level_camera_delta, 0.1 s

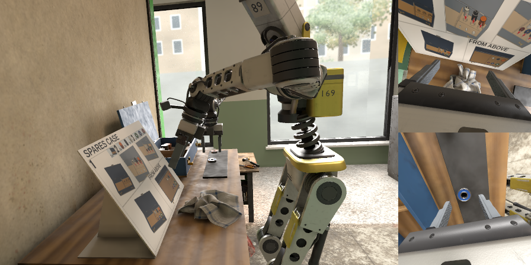R 38 335 1258, 0 100 0, 99 0 -10, 64. L -78 223 775, -42 91 4, 11 0 99, 110. Base. Camera 403, -1 19 98, 100 6 0

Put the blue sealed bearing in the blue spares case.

R499515501500500500500 L500500500 B500500500
